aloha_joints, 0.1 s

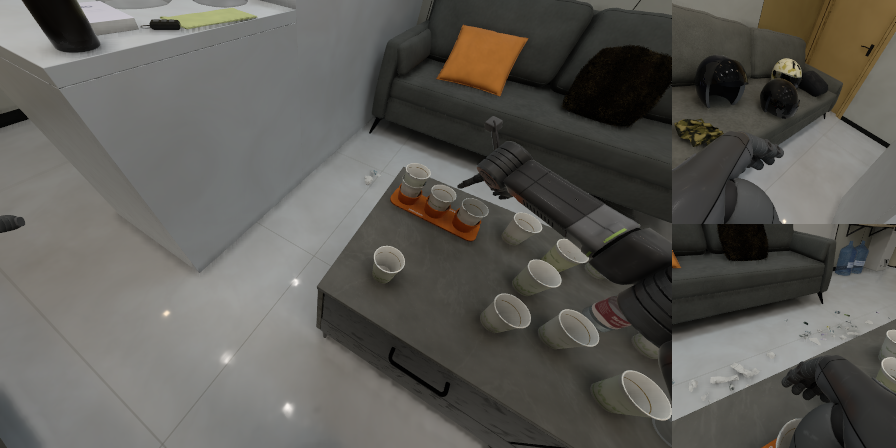R joints 101 50 -76 63 34 -70 123, 779 -519 597, 52 1 -85, 1 -100 0, 85, tips 15 -4 125, 21 97 126, 4 97 126, -12 97 122, -28 98 106. L joints 7 145 35 144 -101 99 28, 500 321 824, 80 22 -56, 27 -96 0, 96, tips 15 12 123, 21 -106 124, 4 -106 125, -13 -107 122, -28 -104 102. Torso joints 20. Base. Camera 328 -16 1030, 61 -15 -78, -14 -99 8
[0.128, 2.538, 0.611, 2.509, -1.758, 1.720, 0.493, 1.00, 0.015, 0.012, 0.123, 0.021, -0.106, 0.124, 0.004, -0.106, 0.125, -0.013, -0.107, 0.122, -0.028, -0.104, 0.102, 1.767, 0.865, -1.325, 1.096, 0.595, -1.225, 2.140, 0.89, 0.015, -0.004, 0.125, 0.021, 0.097, 0.126, 0.004, 0.097, 0.126, -0.012, 0.097, 0.122, -0.028, 0.098, 0.106, 0.020, 0.000, 0.000, 0.000]

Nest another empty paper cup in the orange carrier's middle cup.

[0.128, 2.538, 0.611, 2.509, -1.758, 1.720, 0.493, 1.00, 0.015, 0.012, 0.123, 0.021, -0.106, 0.124, 0.004, -0.106, 0.125, -0.013, -0.107, 0.122, -0.028, -0.104, 0.102, 1.744, 0.897, -1.303, 1.077, 0.580, -1.312, 2.227, 0.89, 0.015, -0.003, 0.125, 0.021, 0.097, 0.126, 0.004, 0.097, 0.126, -0.012, 0.098, 0.122, -0.028, 0.098, 0.106, 0.020, 0.000, 0.000, 0.000]
